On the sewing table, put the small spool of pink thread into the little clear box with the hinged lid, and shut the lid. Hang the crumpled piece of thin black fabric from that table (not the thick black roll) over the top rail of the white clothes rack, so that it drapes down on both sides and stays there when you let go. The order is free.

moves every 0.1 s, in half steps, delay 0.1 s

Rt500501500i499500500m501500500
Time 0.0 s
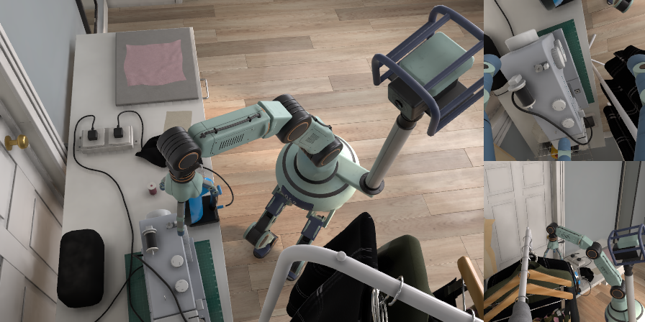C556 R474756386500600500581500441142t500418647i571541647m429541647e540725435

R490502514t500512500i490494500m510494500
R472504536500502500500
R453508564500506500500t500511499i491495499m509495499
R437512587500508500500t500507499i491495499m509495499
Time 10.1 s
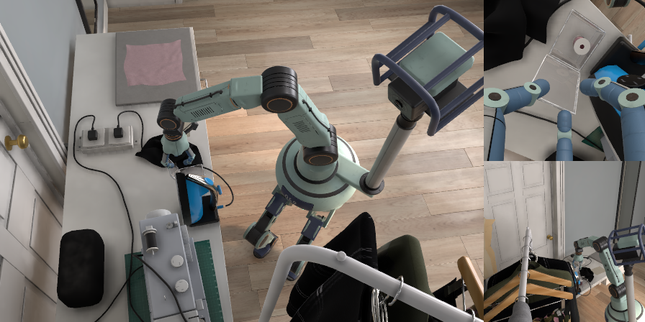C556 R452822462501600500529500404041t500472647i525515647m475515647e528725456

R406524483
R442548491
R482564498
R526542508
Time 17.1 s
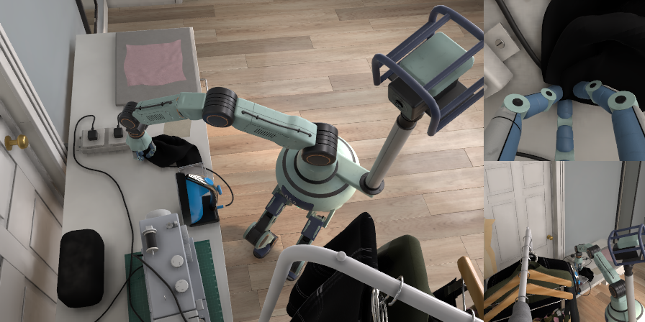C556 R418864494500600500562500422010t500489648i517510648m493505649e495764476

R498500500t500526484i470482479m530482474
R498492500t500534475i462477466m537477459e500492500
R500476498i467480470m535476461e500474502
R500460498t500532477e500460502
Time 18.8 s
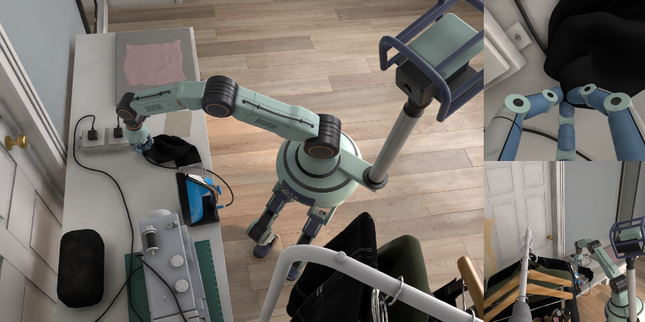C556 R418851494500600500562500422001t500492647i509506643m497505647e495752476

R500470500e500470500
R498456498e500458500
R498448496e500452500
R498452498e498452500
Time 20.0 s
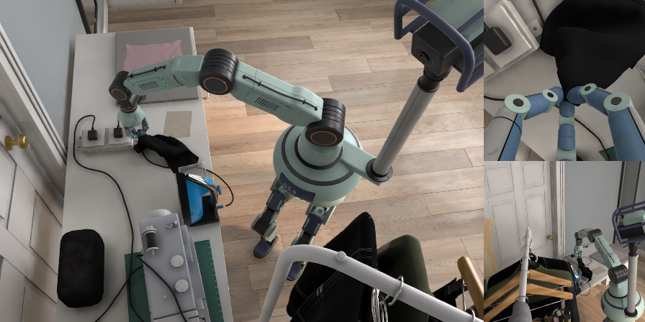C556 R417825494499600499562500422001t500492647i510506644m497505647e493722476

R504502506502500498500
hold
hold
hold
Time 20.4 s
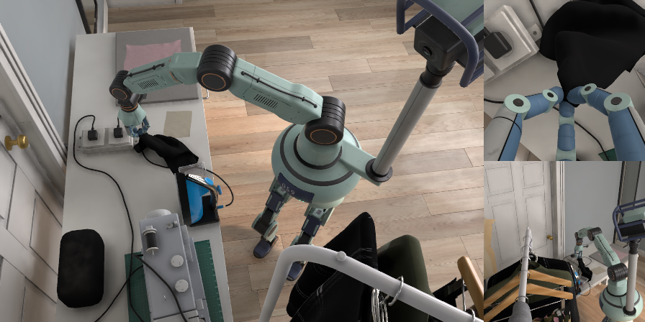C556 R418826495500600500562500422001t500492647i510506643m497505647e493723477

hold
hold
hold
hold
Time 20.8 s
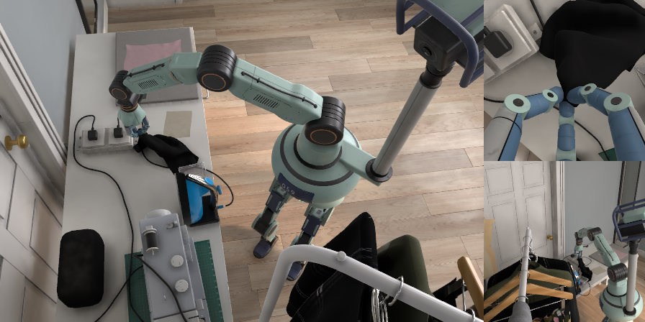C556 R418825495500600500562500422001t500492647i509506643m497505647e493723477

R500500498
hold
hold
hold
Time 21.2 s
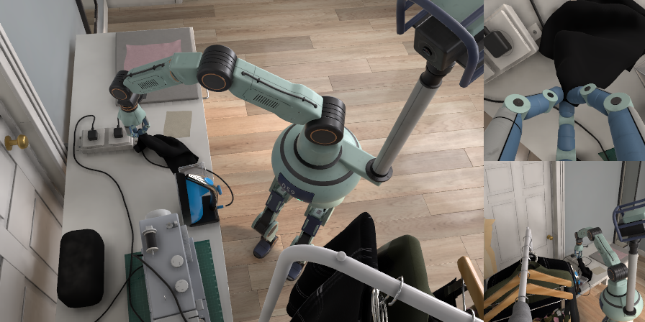C556 R418826494500600500562500422001t500492647i509506643m497506647e493722477

hold
hold
hold
hold
hold
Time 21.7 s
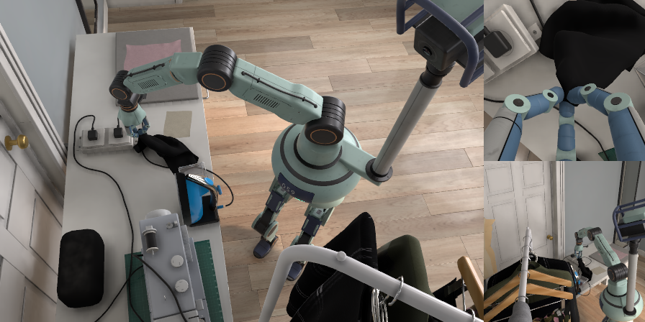C556 R418826494500600500562500422001t500492647i509506643m497506647e493722477

hold
hold
hold
hold
hold
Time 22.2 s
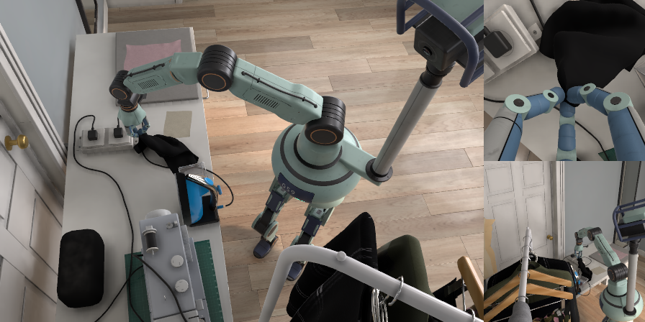C556 R418826494500600501562500422001t500493646i510505643m498507647e493722477

hold
hold
hold
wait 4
R510476502
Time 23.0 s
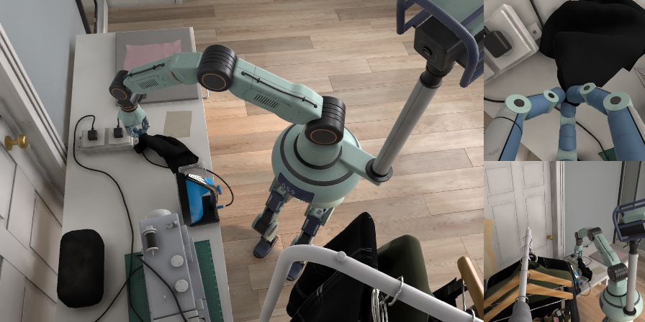C556 R418825494500600500562500422001t500493646i510505643m498507647e493722477

R520448506498500498500
R532420508
R542404510500500498500
R552390510
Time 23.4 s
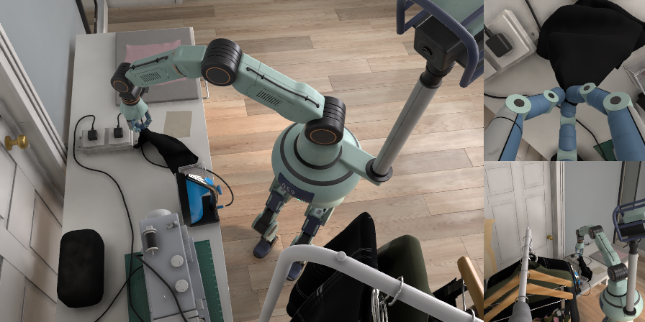C556 R423813496501600500562499422001t500493646i510505643m498507647e500710476

R558388511500500502500
R560384513502502512500
R558384513506502520500
R546382510510502528500
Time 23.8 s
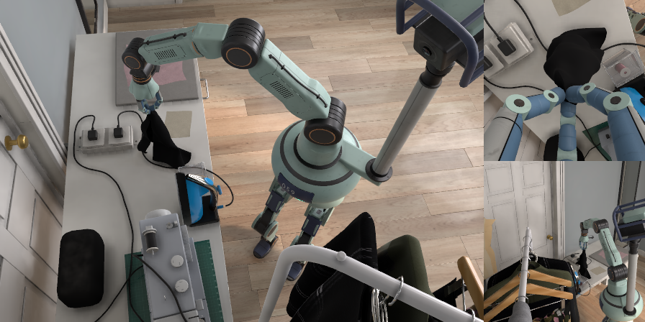C556 R435788498494600501562505421001t500493646i510505643m498507647e519690473

R528376504510500534500
R506376494510498532500
R486374486510494530500
R472382476506492524500
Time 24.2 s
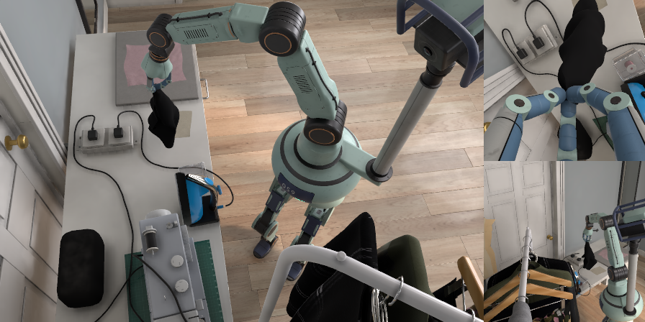C556 R439761499470595508559525423001t500493646i510505644m498507647e539677467

R466382468504492520500
R468384460504492516500
R470382454504490516500
R474388448504488516500
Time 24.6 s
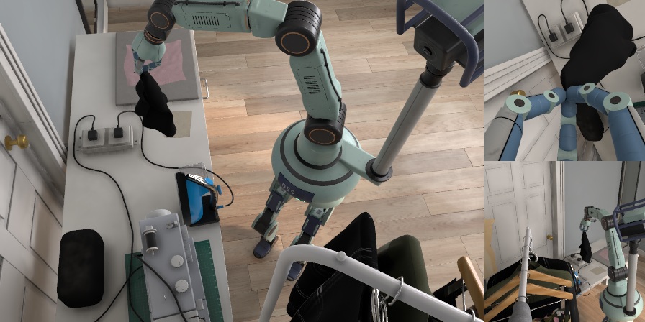C556 R431735491456589510559537428001t500494646i510505644m498507647e544675464

R477388442504488514500
R485390438502488514500
R491392434502486514500
R499394428502484514500
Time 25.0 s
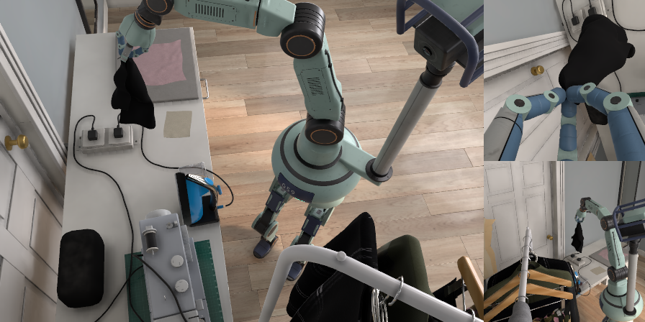C556 R427710478446584508561545435001t500494646i510505644m498507647e546675461

R505398424502486514500
R511402420500484514500
R517406416500482516500m533474463
R523412414500482516500
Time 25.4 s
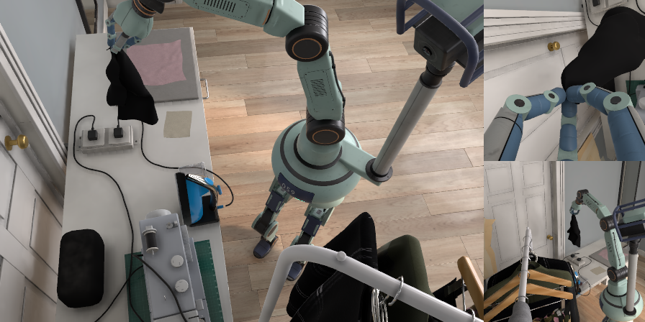C556 R428688461437578502563552443001t500494646i510505644m499508647e548674458

R531414408498482516500
R535422406498480516500
R539426406498480518500
R547430404496478518500
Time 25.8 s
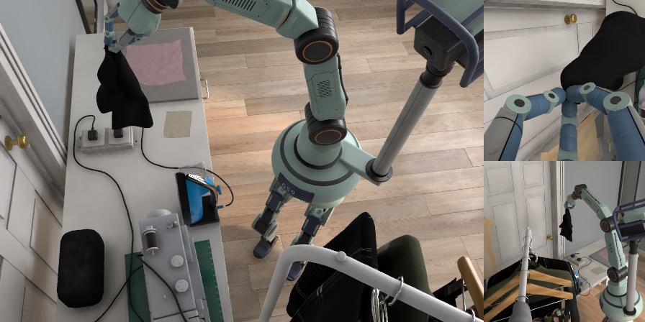C556 R435670441429570493564560451001t500494646i510505644m499508647e554673455

R553436403494476518500
R557440405494476518500
R561442405492476520500
R565448407492474518500
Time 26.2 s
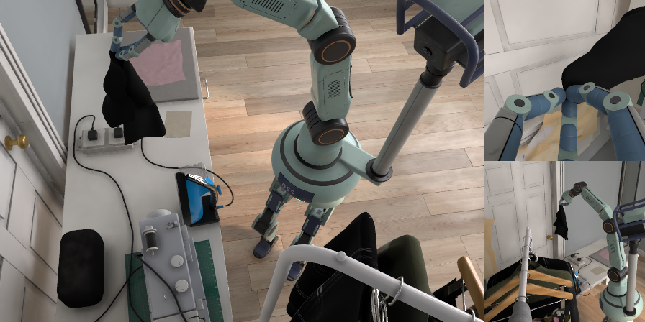C556 R446656419422559478562567460001t500494646i510504644m499508646e563671455

R573452407490472518500i468483473
R579456411488472518500
R583458415488472520500
R589462421486472520500
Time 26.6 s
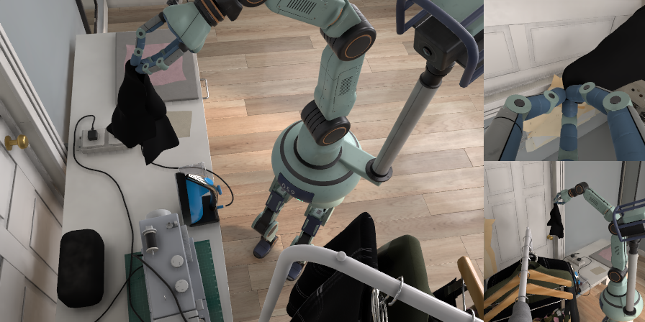C556 R463645399421546460559573467001t500494646i511504644m500508646e574669458

R595464425484470518500
R599468433484468516500
R601472439484468516500
R596478451484472516500
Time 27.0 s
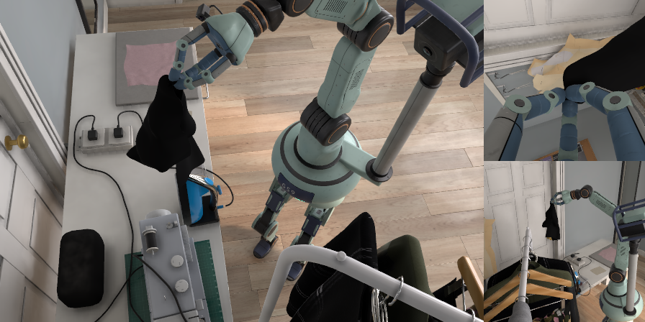C556 R484637383427529439555578471001t500494646i511504644m500508646e585670468

R586482461486476512500
R566488475488480508500
R546494484492486506500
R524498490496492504500
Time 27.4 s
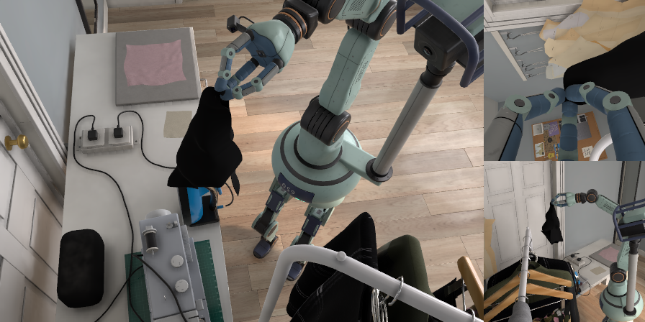C556 R501633375435517426553580472001t500494646i511504644m500508646e589671477

R508500496
hold
R500500500
hold
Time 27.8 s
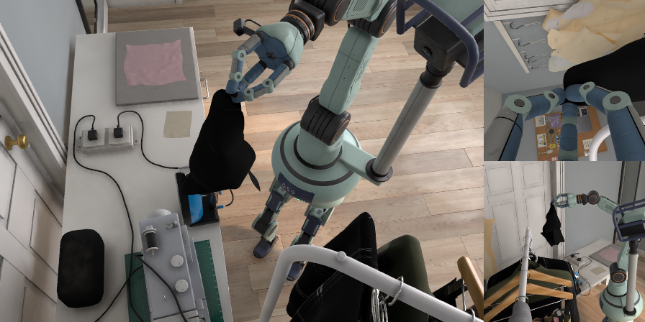C556 R503632374437515424553580472001t500494646i511504644m500508646e589671478

hold
hold
hold
hold
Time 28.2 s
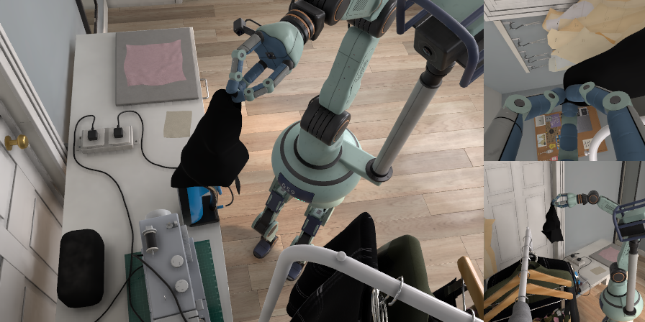C556 R503632375437515424553580472001t500494646i511504644m500508646e589671478

hold
hold
hold
hold
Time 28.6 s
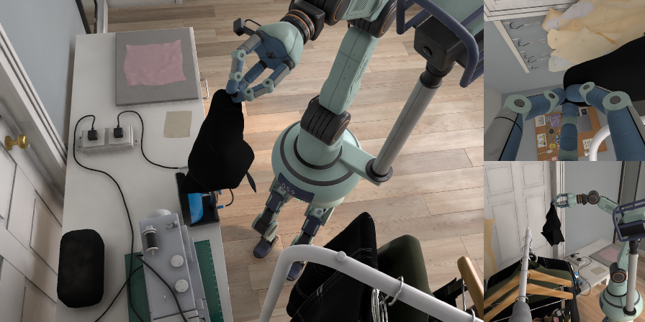C556 R503632375437515424553580472001t500494646i511504644m500508646e589671478

hold
hold
hold
hold
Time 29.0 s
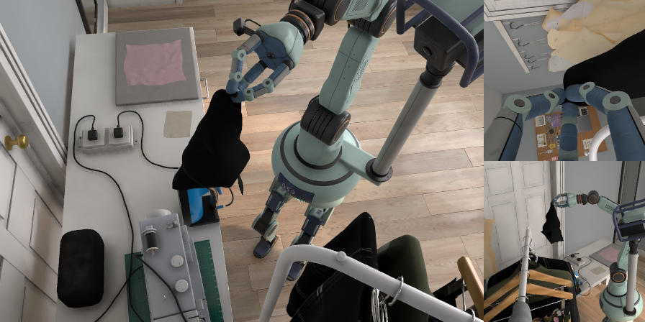C556 R503632375437515424553580472001t500494646i511504644m500508646e589671478

hold
hold
hold
hold
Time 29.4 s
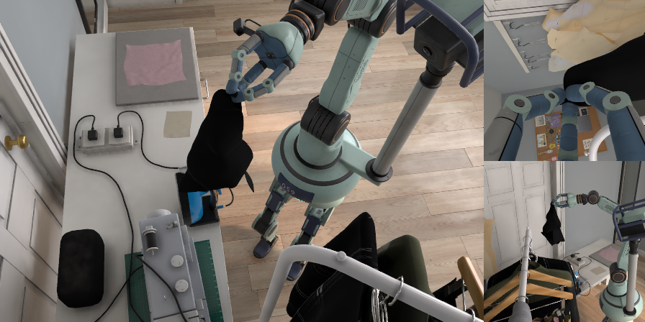C556 R503632375437515424553580472001t500494646i511504644m500508646e589671478

hold
hold
hold
hold
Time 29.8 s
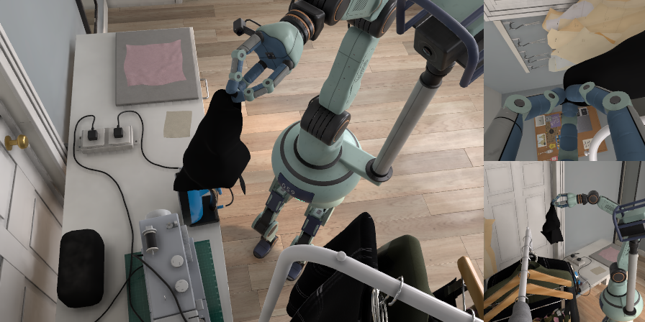C556 R503632375437515424553580472001t500494646i511504644m500508646e589671478

hold
hold
hold
hold
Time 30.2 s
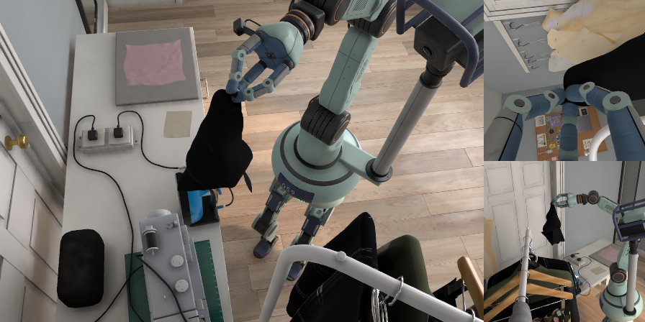C556 R503632375437515424553580472001t500494646i511504644m500508646e589671478

hold
hold
hold
hold
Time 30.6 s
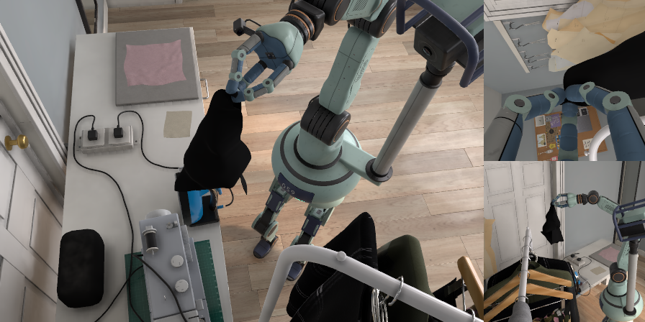C556 R503632375437515424553580472001t500494646i511504644m500508646e589671478

hold
hold
hold
hold
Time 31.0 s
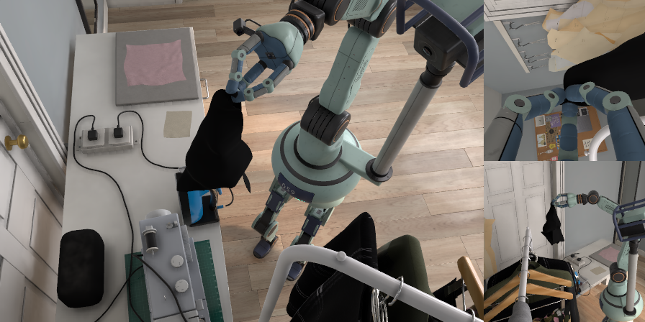C556 R503632375437515424553580472001t500494646i511504644m500508646e589671478

R496494474498496502500
R489486446494494506500
R483480416492492508500
R481476398492490510500
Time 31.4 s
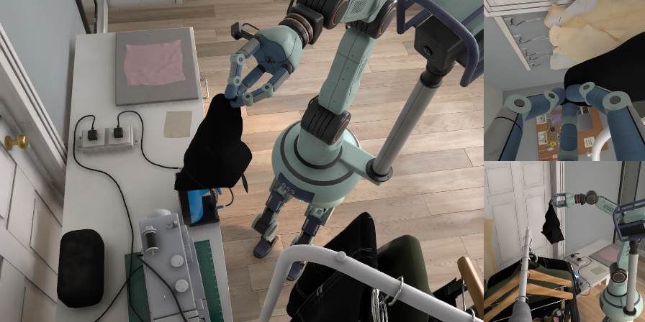C556 R502630367438512422551581472001t500494646i511504644m500508646e583670472

R481472386490490512500
R479470378490488514500
R479468376488488514500
R481468378488488512500
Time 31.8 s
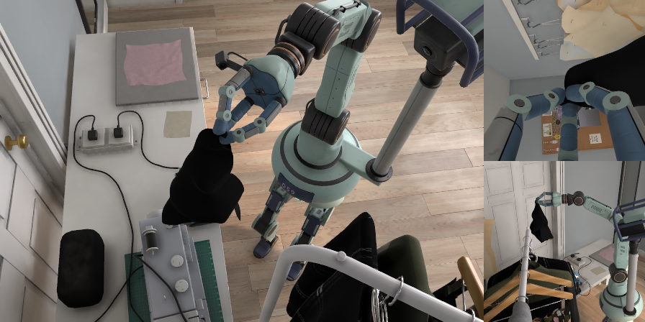C556 R497624342444502417547583471001t500494646i511504644m500508646e569670453

R493470378486486512500
R507472382486484512500
R531474392486482512500
R553476399484480510500
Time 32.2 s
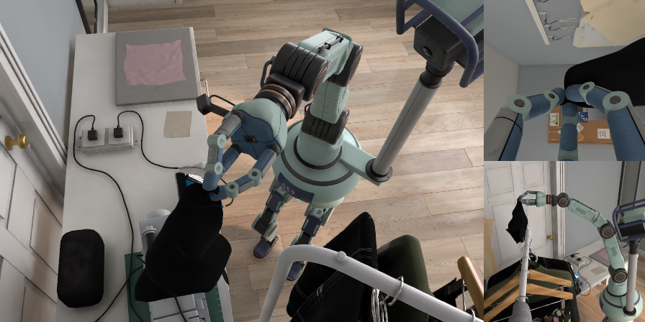C556 R497618316453491412543584468001t500494646i511504644m500508646e558678430

R573480415482480508500
R585484429484480506500
R593486443486480504500
R598488453490478502500
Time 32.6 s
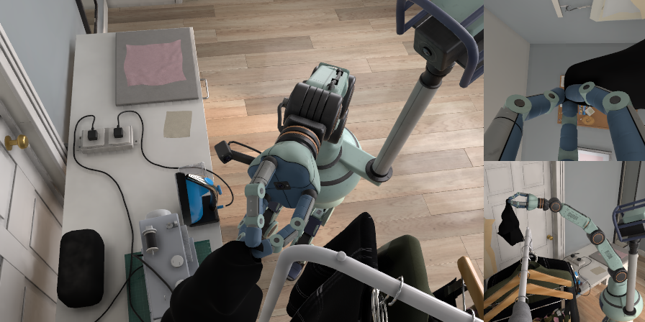C556 R514613298466479408544583465001t500494646i511504644m500508646e559684417

R600490469494480502500
R598492485500480500500
R600492507504480498500
R594492527508482498500
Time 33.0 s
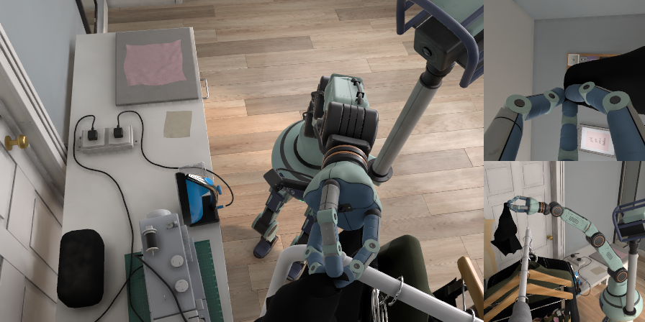C556 R536612293480477405548582470001t500494646i511504644m500508646e565682418

R577492553512486498500
R559492575514488498500
R549498588516490498500
R541506592518492498500
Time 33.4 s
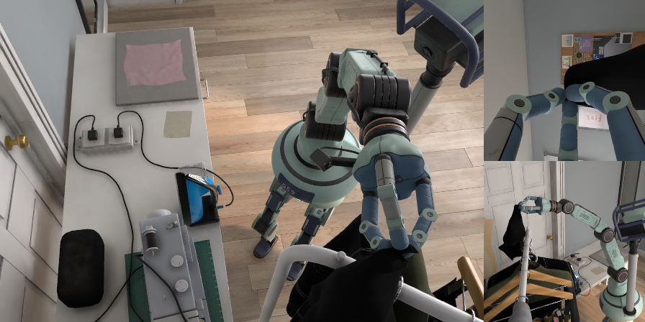C556 R552610305489485402552583481001t500494646i511504644m500508646e569674437

R539520588520492498500
R537534584520492498500
R533548576518494498500
R529560570518494500500
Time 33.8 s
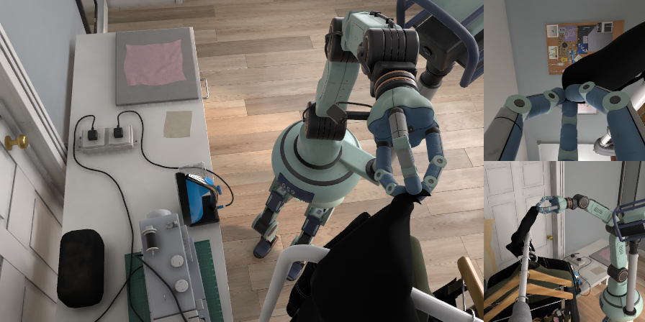C556 R561616324494498400554584495001t500494646i511504644m500508646e572670459

R523568560518494498500
R522574552518494498500
R518576542518496500500
R512578530516498500500
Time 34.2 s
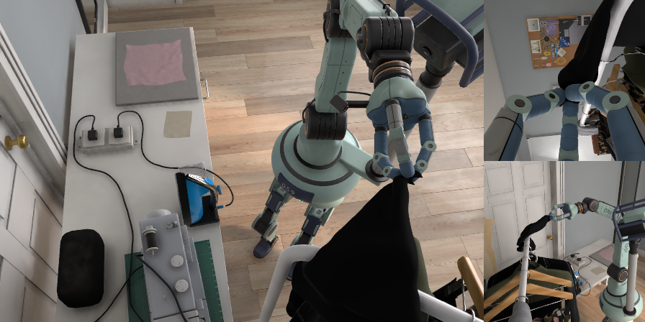C556 R565631337498510400555583507001t500494646i511503644m500508646e572670475

R504576516514498500500
R500572506514500500500
R498570498514502500500
R496566496512502500500
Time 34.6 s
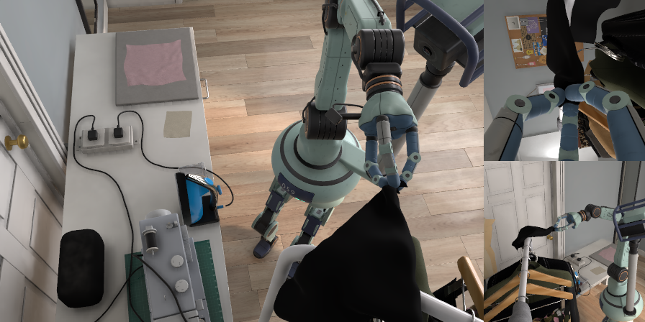C556 R566648340498519402555582515001t500494646i511503644m501508646e573671481

R496558496508500498500
R496546496508500498500
R498524498
hold
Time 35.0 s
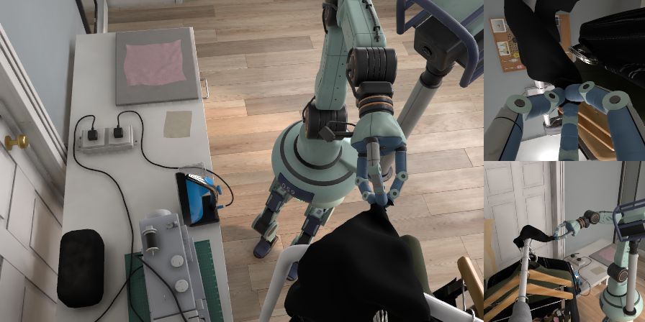C556 R566659339497525403555581520001t500494646i511503644m501508646e573671482

R500500500
hold
hold
hold
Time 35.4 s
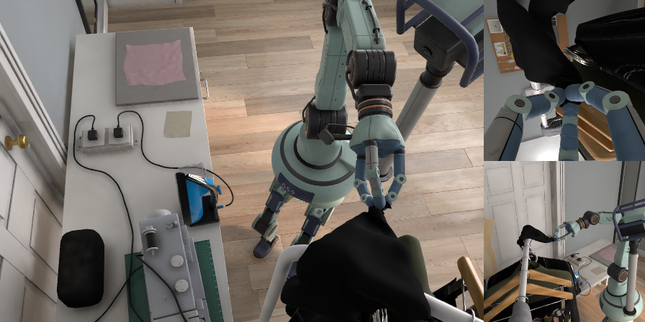C556 R566660339497526403555581520001t500494646i511503644m501508646e573671482

hold
hold
hold
hold
